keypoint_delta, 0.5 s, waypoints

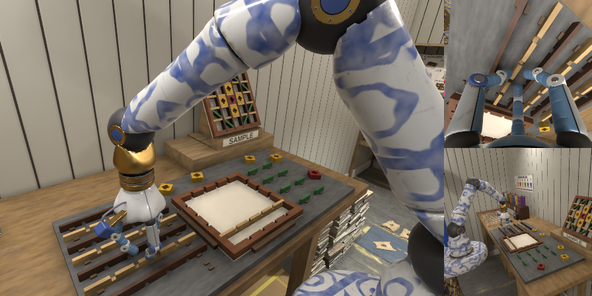R -140 392 394, 1 100 -1, -65 1 76, 24, tips 0 -20 147, 17 10 147, -17 10 147. Base. Camera 452, 2 39 92, 100 -4 0

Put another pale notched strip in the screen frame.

R503513499499501498493500505i500500500m500500500
